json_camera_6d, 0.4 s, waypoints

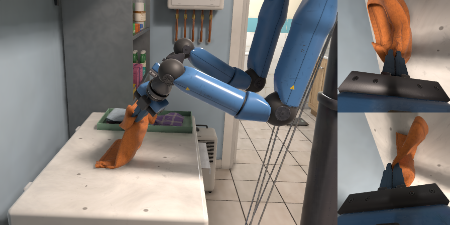R -85 -60 1264, -63 77 9, 78 61 15, 5. L -100 12 1111, -48 56 67, 64 75 -16, 6. Base. Camera 502, 2 -96 -29
{"right": {"position": [-0.085, -0.060, 1.264], "rotation": [-0.062, -0.170, 0.984, 0.777, 0.610, 0.154], "gripper": 0.005}, "left": {"position": [-0.100, 0.012, 1.111], "rotation": [0.594, -0.354, 0.722, 0.643, 0.748, -0.162], "gripper": 0.006}, "base": [0.000, 0.000, 0.000]}

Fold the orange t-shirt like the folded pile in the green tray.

{"right": {"position": [-0.052, -0.026, 1.274], "rotation": [-0.055, -0.181, 0.982, 0.770, 0.618, 0.158], "gripper": 0.004}, "left": {"position": [-0.069, 0.045, 1.120], "rotation": [0.594, -0.354, 0.722, 0.644, 0.747, -0.163], "gripper": 0.004}, "base": [0.000, 0.000, 0.000]}
